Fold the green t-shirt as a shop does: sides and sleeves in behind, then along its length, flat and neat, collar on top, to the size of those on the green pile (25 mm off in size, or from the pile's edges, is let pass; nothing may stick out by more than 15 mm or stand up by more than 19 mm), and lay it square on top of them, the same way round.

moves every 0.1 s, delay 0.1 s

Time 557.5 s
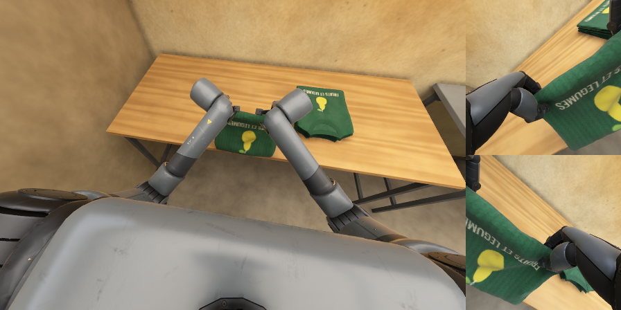C562 R543622354500600500518500598002t515545623i525563625m506565624r486558620e579610258 L492622364500600500481500402002t517457621i525439625m506439626r487446622e439614275 E509562

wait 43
R502500499 L502500499
R505500497500501500500 L504500498
R507499496 L507500497
R508499496 L509499496501501500500
R510500495501500499500 L510499496e499500501
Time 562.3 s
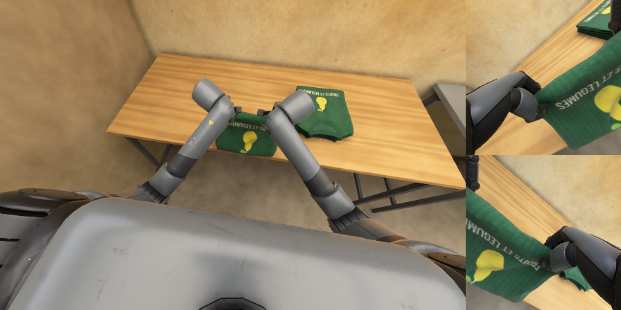C562 R545622353500600500519500598002t515545623i525563625m506565624r486558620e580610257 L493622363500600500481500402002t517457621i525439625m506439626r487446622e440614275 E509562

R511500494 L511500495e497499503
R512500493500501500500 L512500495500501500500e498499503
R513499493500501500500 L513500494e497498504
R514500493500501500500 L514500494501501500500e499498504
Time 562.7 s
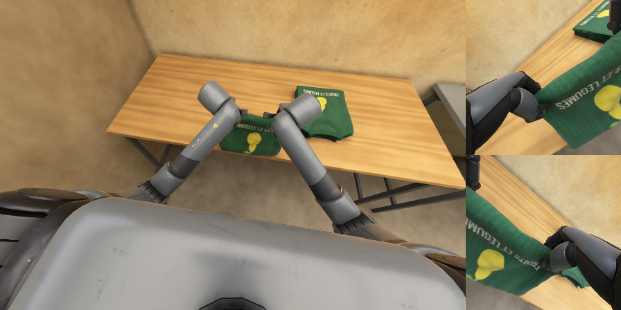C562 R550622351501600501520499598002t515545623i525563625m506565624r486558620e583611253 L498622361500600501480501402002t517457621i525439625m506439626r487446622e440613276 E509562

R514500493501501500500 L514500494
R514499492 L515500494501501499500
R515500492500501500500 L515499494
R515500492 L516499494500501500500
